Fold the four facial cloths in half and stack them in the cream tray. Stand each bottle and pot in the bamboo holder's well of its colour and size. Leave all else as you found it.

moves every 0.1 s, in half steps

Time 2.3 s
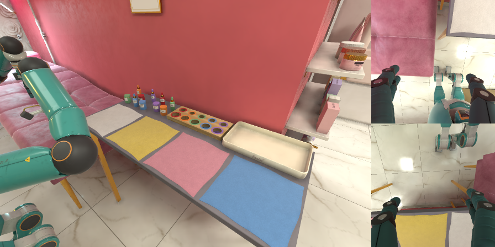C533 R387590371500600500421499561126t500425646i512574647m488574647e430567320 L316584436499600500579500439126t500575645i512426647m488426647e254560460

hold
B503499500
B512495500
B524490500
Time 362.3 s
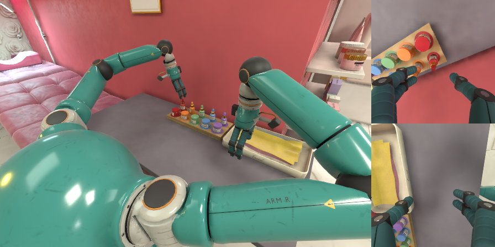C533 R539588351506600507438509422079t500451646i512547646m488547647e562556282 L484590459524597510463500593069t500544646i512458647m488458647e399553441

L450490474500512504500
L449496473501516507500
L447498472502522510500e456492496
L447498472502526510500
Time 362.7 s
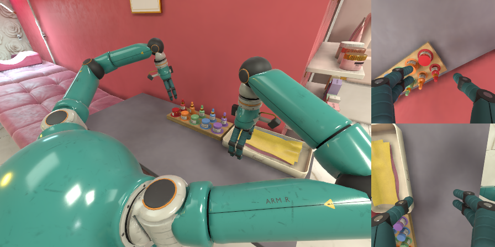C533 R539588351506600507438509422079t500451646i512547646m488547647e562556282 L473588453521597508475497597078t500549646i512453647m488453647e389552441

L448498470502528510500
L449500471501528512500
L449500473501530512500
L449498473501530512500
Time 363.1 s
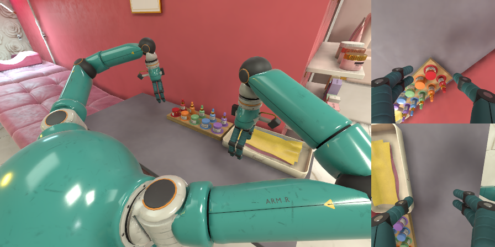C533 R539588351506600507438509422079t500451646i512547646m488547647e562556282 L462588447515599507496494600079t500549646i512453647m488453647e381552440

L447498472503530512500
L448498470504528511500
L449498471502526510500
L449498473500524509500
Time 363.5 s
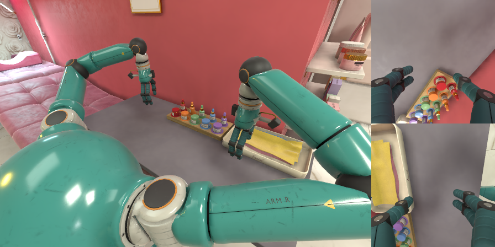C533 R539588351506600507438509422079t500451646i512547646m488547647e562556282 L450588441509599507518492598079t500549646i512453647m488453647e373552438

L450498474501518507500
L452500474502514505500
L458498477500510504500
L465498480
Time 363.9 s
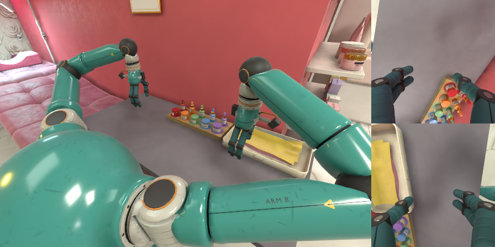C533 R539588351506600507438509422079t500451646i512547646m488547647e562556282 L440587435506600507529491595079t500549646i512453647m488453647e365552436

L471500483499502502500
L475500487
L481500489
L486498492
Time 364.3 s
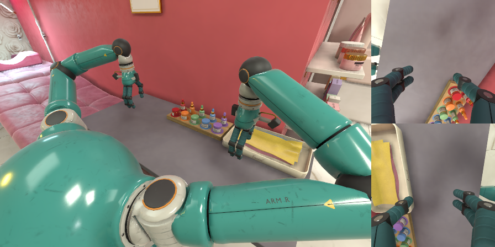C533 R539588351506600507438509422079t500451646i512547646m488547647e562556282 L434587432505600507530492595079t500549646i512453647m488453647e360553434

L493498497
L496500498
hold
hold
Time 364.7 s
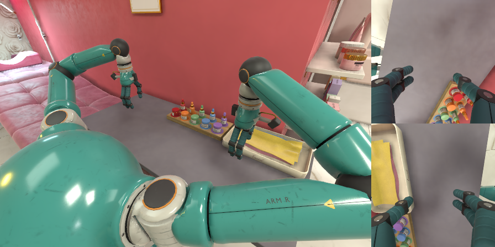C533 R539588351506600507438509422079t500451646i512547646m488547647e562556282 L433587432505600507530492595079t500549646i512453647m488453647e359553433

hold
hold
hold
hold
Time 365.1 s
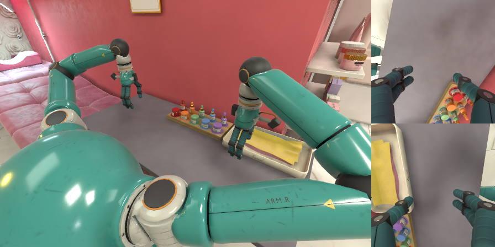C533 R539588351506600507438509422079t500451646i512547646m488547647e562556282 L433587432505600507530492595079t500549646i512453647m488453647e359553433

hold
hold
hold
hold
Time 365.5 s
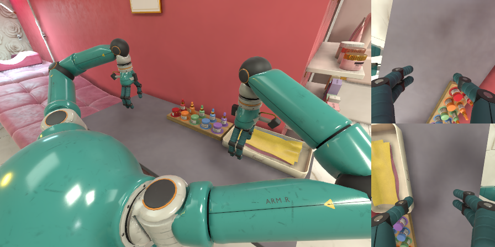C533 R539588351506600507438509422079t500451646i512547646m488547647e562556282 L433587432505600507530492595079t500549646i512453647m488453647e359553433

done
